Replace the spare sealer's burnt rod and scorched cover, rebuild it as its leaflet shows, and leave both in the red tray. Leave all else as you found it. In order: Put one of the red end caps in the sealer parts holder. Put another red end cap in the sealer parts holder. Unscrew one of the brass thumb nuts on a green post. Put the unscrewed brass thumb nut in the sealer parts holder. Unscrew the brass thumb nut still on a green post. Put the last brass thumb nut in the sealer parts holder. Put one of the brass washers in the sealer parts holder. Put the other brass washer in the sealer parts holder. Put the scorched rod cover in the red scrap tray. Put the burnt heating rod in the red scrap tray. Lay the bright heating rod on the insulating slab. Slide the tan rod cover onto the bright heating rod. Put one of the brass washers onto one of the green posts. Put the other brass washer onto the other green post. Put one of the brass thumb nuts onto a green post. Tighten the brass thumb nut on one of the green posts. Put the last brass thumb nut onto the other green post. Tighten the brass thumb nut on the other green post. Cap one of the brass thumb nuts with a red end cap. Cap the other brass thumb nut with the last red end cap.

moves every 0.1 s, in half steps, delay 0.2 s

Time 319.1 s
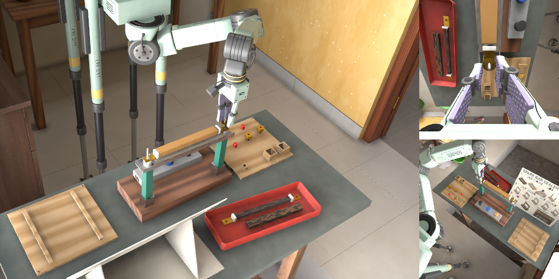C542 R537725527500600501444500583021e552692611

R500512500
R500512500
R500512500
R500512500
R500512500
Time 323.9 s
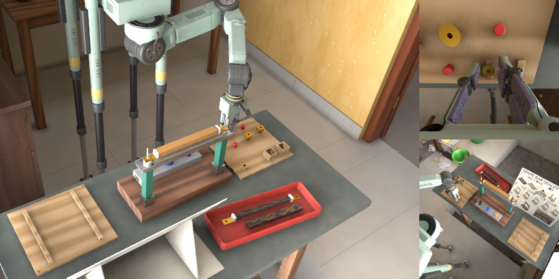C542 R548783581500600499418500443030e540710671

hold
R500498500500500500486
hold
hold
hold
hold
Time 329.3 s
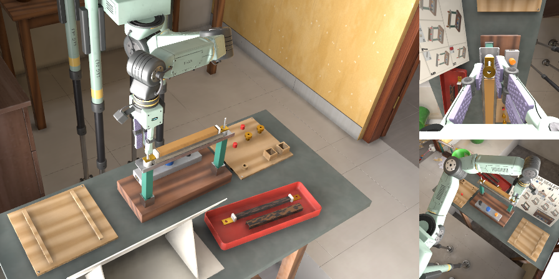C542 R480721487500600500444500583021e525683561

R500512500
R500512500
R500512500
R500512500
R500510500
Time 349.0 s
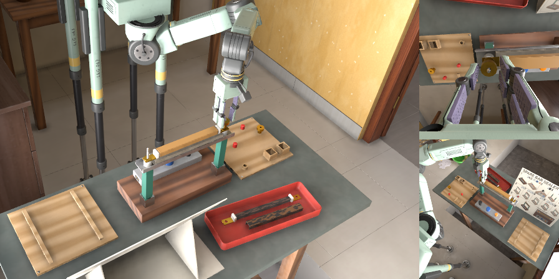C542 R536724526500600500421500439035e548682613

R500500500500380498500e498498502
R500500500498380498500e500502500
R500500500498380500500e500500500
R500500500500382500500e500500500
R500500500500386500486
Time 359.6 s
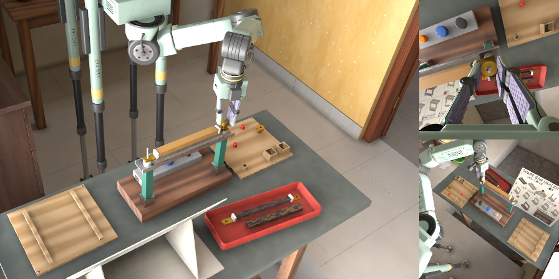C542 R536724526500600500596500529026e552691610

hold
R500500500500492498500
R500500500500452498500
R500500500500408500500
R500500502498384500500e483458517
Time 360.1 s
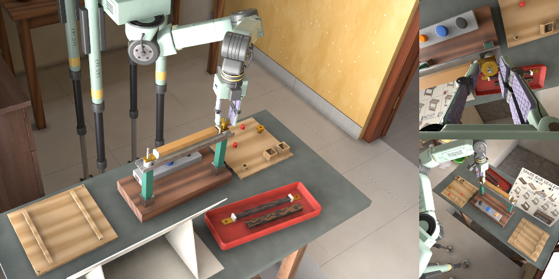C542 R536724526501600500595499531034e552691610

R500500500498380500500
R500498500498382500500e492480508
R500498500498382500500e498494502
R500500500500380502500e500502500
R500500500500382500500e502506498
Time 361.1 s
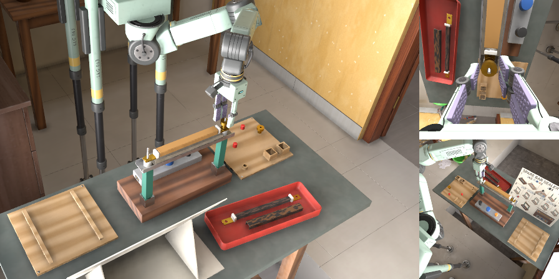C542 R536724526501600500428501569034e549683613

R500500500498382500500e500498502
R500500500498378500500e502504500
R500500500500382500500e500500500
R500500500500382500500e502504498
R500500500500380500500e500498500
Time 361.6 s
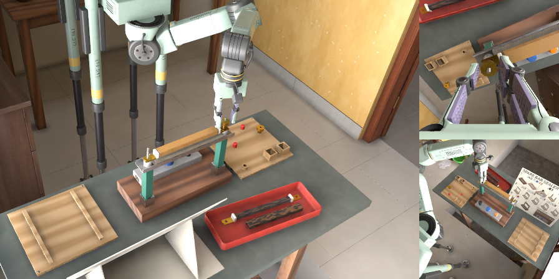C542 R536724526500600500405500468034e549683613

R500502500500380500500e500500500
R500500500500378500500e496494502
R500500500500382500500e498498502
R500500500500380500500e500500500
R500500500500380500500e500498502
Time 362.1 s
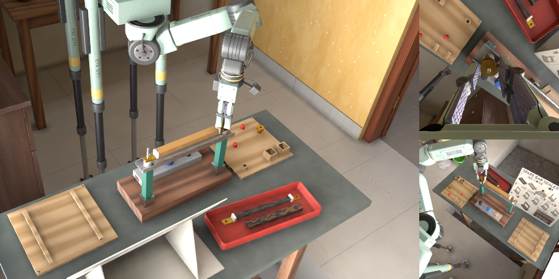C542 R536724526500600500474500403034e548682613

R500500500500388498487
R500500500500428498500
R498498500498472500500
R500500500
R500500500500500500500
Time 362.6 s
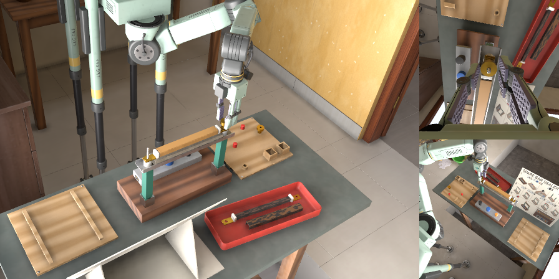C542 R536724526501600501572500430030e547679614

hold
R500500500500508500494
R500500500500548500500
R500500500500594500500e521540487
R500500500502616500500
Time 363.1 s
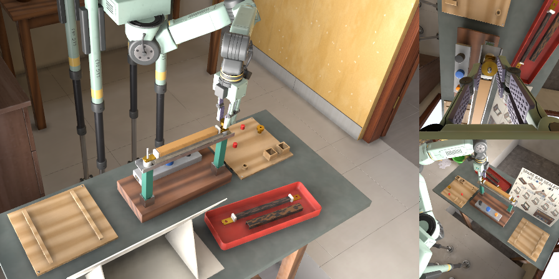C542 R536724526501600500572500430026e547679614

R500500500502616500500
R500500500500620500500
R500500500500620500500e508524490
R500500498502618500500e504514494
R500500500502618500500e500502496
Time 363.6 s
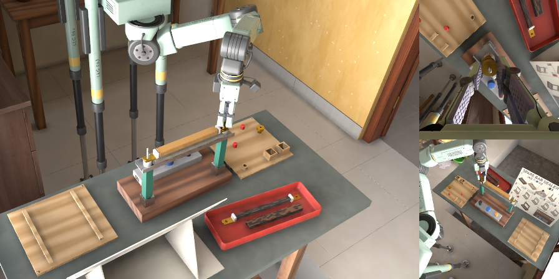C542 R536724526501600500482500402026e551690611

R500500500502620500500e500500500
R500500500500620502500e500498502
R500500500500620500500e500500500
R498500500500620500500e500500500
R500500500502618500500e500502496
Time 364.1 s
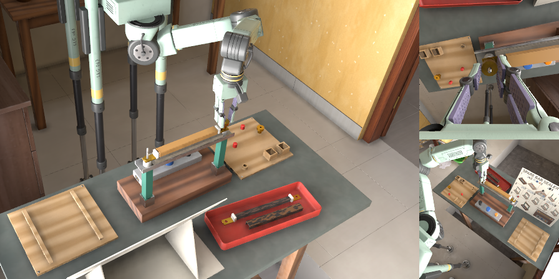C542 R536724526501600500409501459026e552691610

R500500500502618500500e500500500
R500500500502618500500e500502500
R500500500500618500500e500498502
R500500500500620500500e500500498
R500500500502620500500e500498500
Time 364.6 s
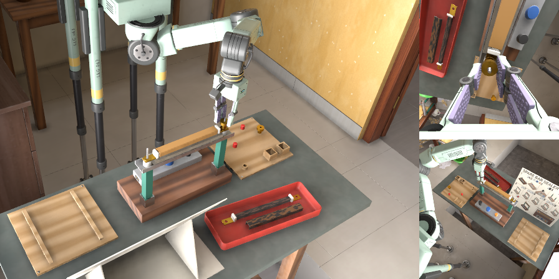C542 R536724526501600500429501571026e552691610

R498500500502618500500e500502498
R500500500502622500500e500500500
R500500500502620500500e500502498
R500500500502618500500e498496500
R500500500502620500500e500500498
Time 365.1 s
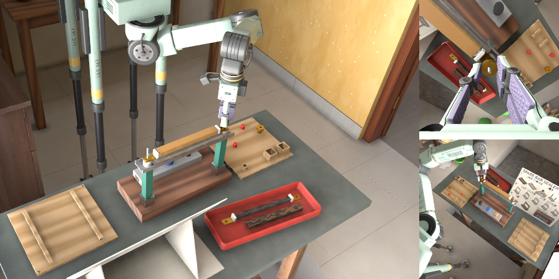C542 R536724526501600500530500595026e552691610

R500500500502612500500
R500500500502572500500
R500500500500526500500
hold
hold
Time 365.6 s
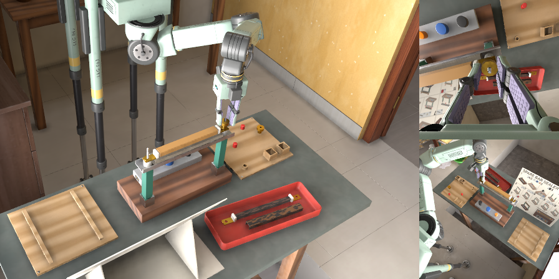C542 R536724526500600500595500531026e553694609

R500500500500500500510
R500500500500500500508
hold
hold
R500500500500474500500
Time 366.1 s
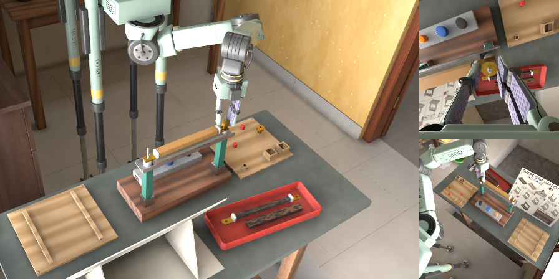C542 R536724526500600500596500529032e553694609

R500500500500428500500
R500500500500394498500e485460515
R500500500500384500500
R500498500498380500500
R500498500498380500500
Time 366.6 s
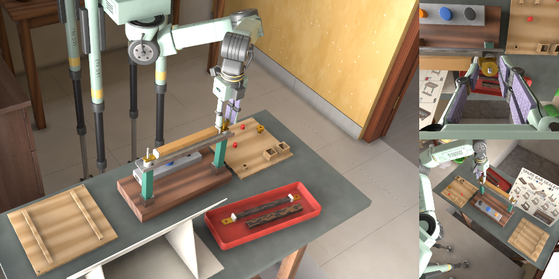C542 R536724526501600500574499567034e551690611

R500500502500382500500e492482508
R500500500500380500500e502502500
R500500500498380500500e502502500
R500500500498382500500e500498502
R500500502500382500500e496494504
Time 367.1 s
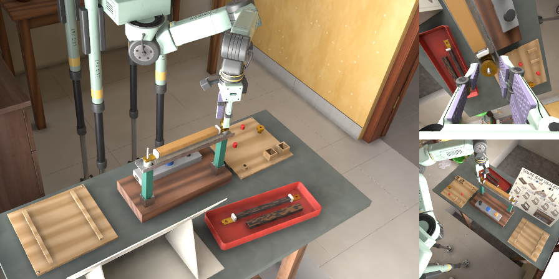C542 R536724526500600500474500596034e549683613

R500500500500382500500e500502498
R500500500500382500500e500500500
R500500500498382500500e502502500
R500500500498382500500e502502500
R500500500500380500500e498498500
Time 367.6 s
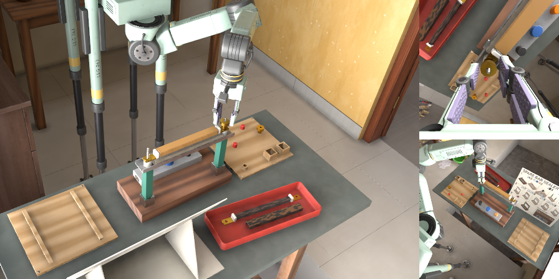C542 R536724526500600500402500521034e548682613

R500500500500380500500e500502498
R500500500500380500500e498498500
R500500500500382500500e502502498
R500500500500378500500e500500500
R500500500498380500500e500500500
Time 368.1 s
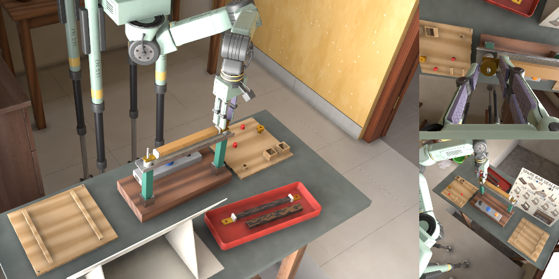C542 R536724526500600500435500424034e548682613

R500500500500380498500e502504500
R500500500500382500500e498496500
R500500498500382500500e498496500
R500500500500408500484e502502500
R500500500500454500500
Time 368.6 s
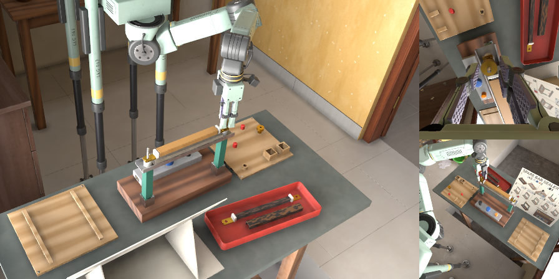C542 R536724526500600500538500408034e548682613

R500500500500488500500
R500500500
hold
hold
hold
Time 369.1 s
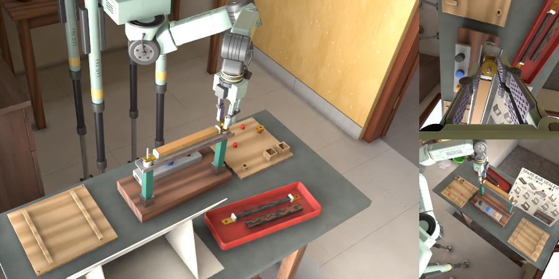C542 R536724526500600500573500432026e548682613

hold
R500500500500526500500
R500500500500572500490
R500500500500606500500
R500500500500616500500e519548485
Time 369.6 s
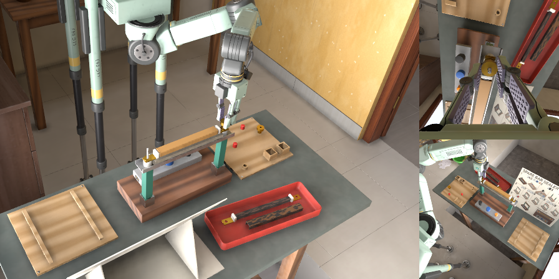C542 R536724526500600500568500427026e549683613

R500500500500622500500e513534489
R500500498500622500500e504512494
R500500500500620500500e500500500
R498500500500618500500e500500500
R500500500500620500500e500500500
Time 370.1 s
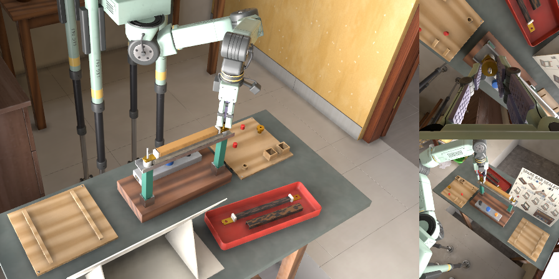C542 R536724526501600500471500404025e552691610

R500500500502620500500e500500498
R500500500502622500500e500500502
R500500500502620500500e500500500
R500500500502618500500e500500502
R500500500500620500500e500502500
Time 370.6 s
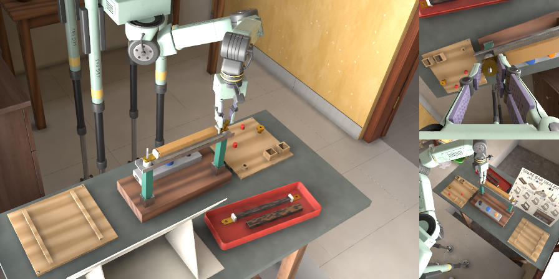C542 R536724526501600500402501482025e552691610

R500500500500620500500e500500500
R500500500500620500500e500500498
R500500500500608500500e502504496
R500500500500582500500e498494502
R498500500500568500500e496490500
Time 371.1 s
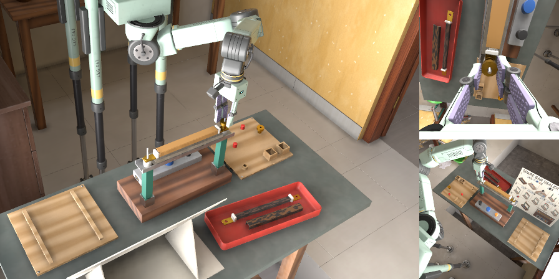C542 R536724526500600500439500579025e552691610

R498500500500560500500
R500500500500558500500
R500500500502558500500e498494502
R500500500500558500500e496486504
R498500500500560500500
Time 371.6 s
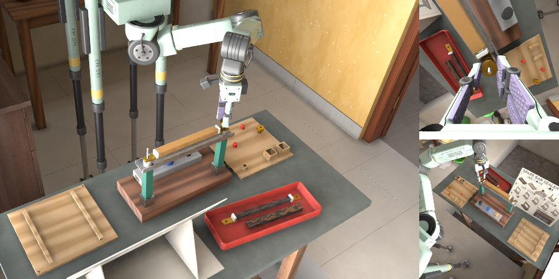C542 R536724526500600500499500600025e552692610

R500500500500560500500
R500500500502560500500e496492502
R500500500500550500500
R500500500500536500500
R500500500500524500500
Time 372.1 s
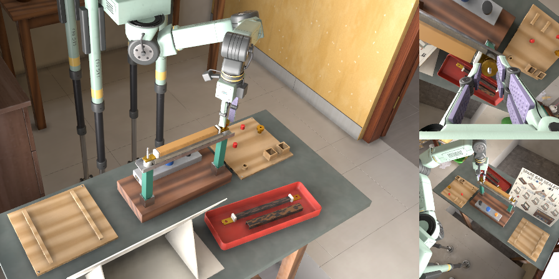C542 R536724526500600500550500586025e552691610

R500500500500520500500
R500500500500498500500
hold
hold
hold
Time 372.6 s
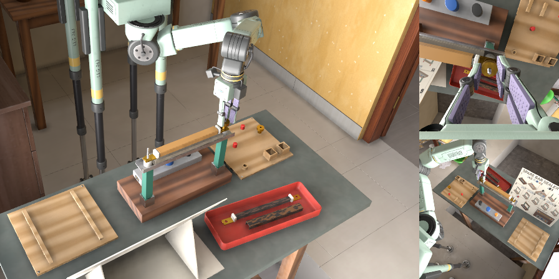C542 R536724526500600500566500576025e552692610

hold
R500500500500500500511
hold
hold
R500500500500498500500
hold
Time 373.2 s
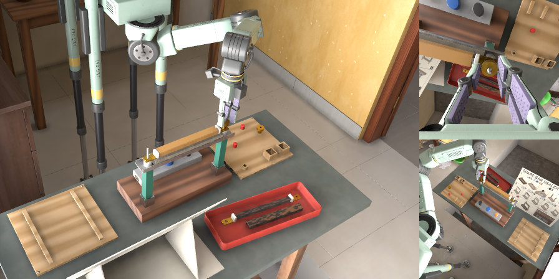C542 R536724526500600500564500577033e552692610

hold
hold
hold
R500498500
R500496500
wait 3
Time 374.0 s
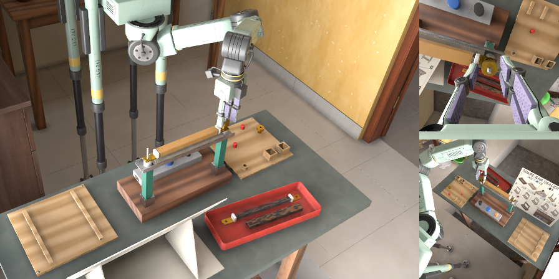C542 R536724526500600500564500577036e552692610

R500476500
R502454502500498500503
R509450516500484500503
R520464535500466500503
R537486560500450500500
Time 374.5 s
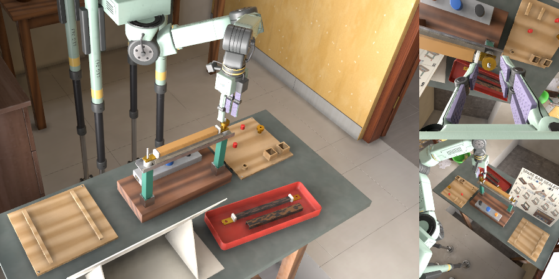C542 R536718526500600500562500578037e551689610

R550506579500438500500
R554532585500432500500
R550550579502432500500
R546564572502432500500e490512586
R545568568500432500500
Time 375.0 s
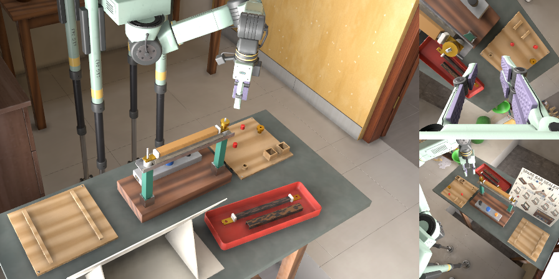C542 R547719544500600499515500599039e550687627

R545574566500432500500
R543576560500434500500
R541580560500432500500
R541580562500430500500
R541580562500430500500
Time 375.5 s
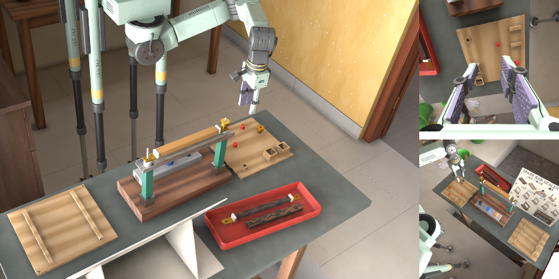C542 R559738561500600500455500589039e547692648

R543580560500430500500
R543580560500432500500
R541576560500434500500
R541574558500434498500
R539572556500436498500
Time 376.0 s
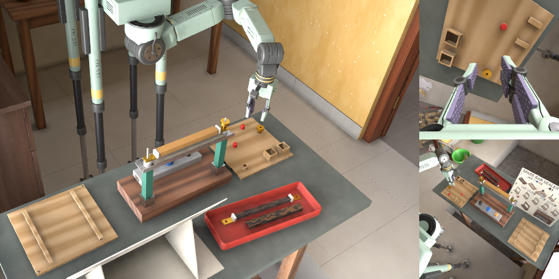C542 R570760578499600500410500544039e543699662

R530560544500450500500
R519542527500466500500
R509522512500482498500
R504506504500494498500
hold
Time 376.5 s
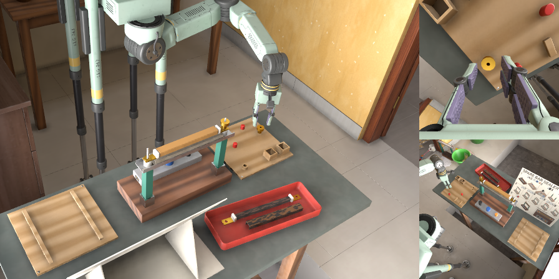C542 R578775589500600500400500500039e540705670

hold
R498516500
R498530500
R498532498
R500520498
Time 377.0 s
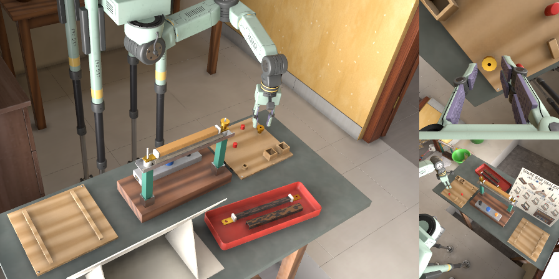C542 R578778589500600500400500499039e540706670

R500510500
hold
hold
R500500500500498500481
hold
hold
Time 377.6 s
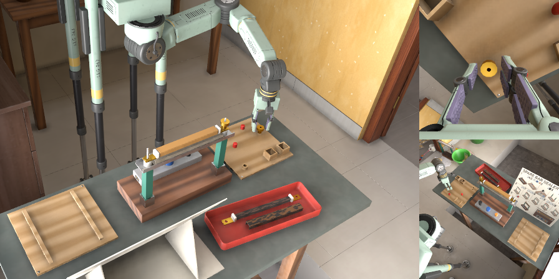C542 R578781589500600500400500499039e540708670

hold
hold
hold
R500500500500500500494
hold
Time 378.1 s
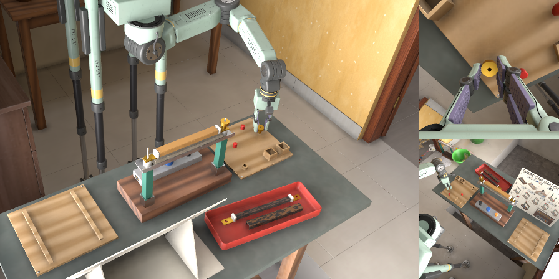C542 R578781589500600500400500498026e540708670

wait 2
R500486500
R496470498
R481456485500488500500
R461448470500476500500
R440442453502466500500
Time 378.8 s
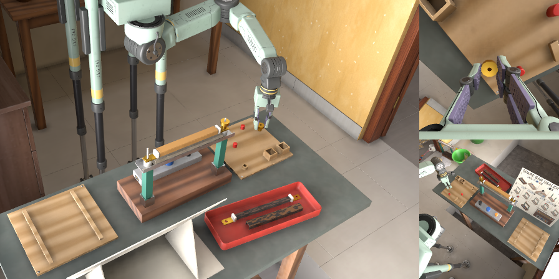C542 R577777588500600500400500498025e540707670

R429440442500462500500
R425442440500460502500
R423442440500458502500e512468463
R419442436500458502500e520486457
R421442436500458500500e528504451
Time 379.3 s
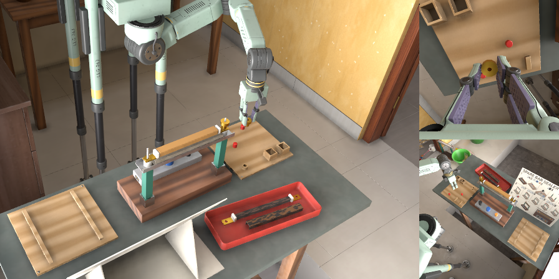C542 R561762575500600500406501465025e540695664

R423442436500458500500e523486443
R423444436500458502500e521480437
R423444436500458502500e519476431
R427444436500460500500e520484425
R427444434500460500500e518486417
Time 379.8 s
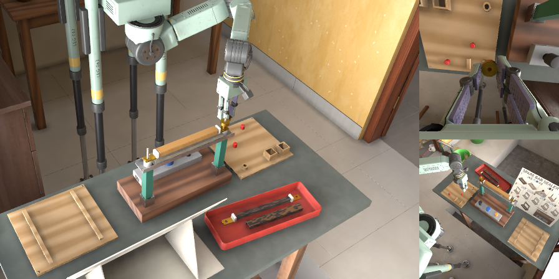C542 R540747558500600500426501433025e546691650

R427446432498460502500e517492409
R427448430498458502500e507480406
R427448428500458500500e501478402
R428448426500460500500e491472399
R432450424498460500500e487480399
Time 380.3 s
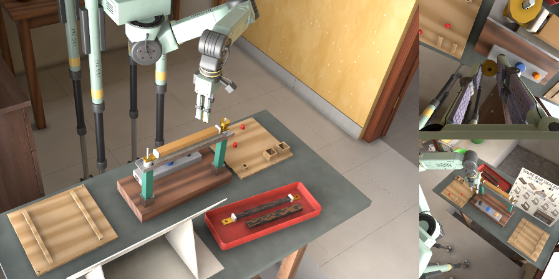C542 R520732541500600500456500410025e550686627

R430452422498458500500e483488393
R432456420500458500500e475488393
R434458419500458500500e465486394
R434460415498458500500e457488396
R436464413498460500500e447480405
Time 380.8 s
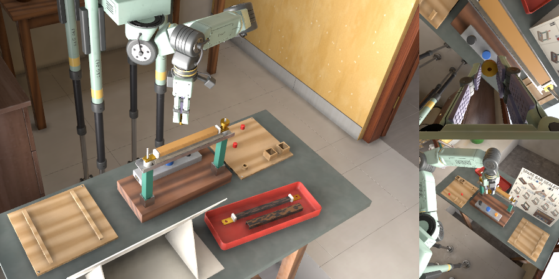C542 R501719520500600501492501400025e545681599

R438468411498460500500e443486407
R441472407498460500500e439496405
R446482411498462500500e438498415
R461492430498470500500
R474498451496480500500
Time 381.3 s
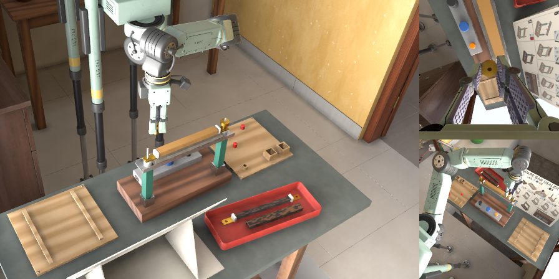C542 R485711497500600501529501404025e531678572

R489502473496490500500
hold
hold
R502500500500500500500
R500500500
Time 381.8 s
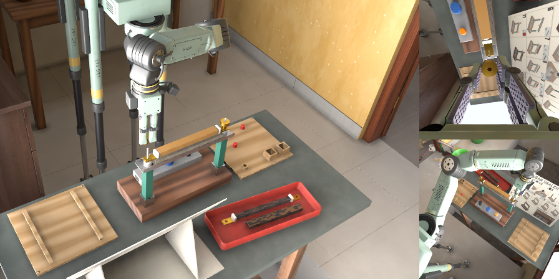C542 R480710488500600500541500409025e522677563

hold
hold
R502502500
R502506502
R504510502
R504510502
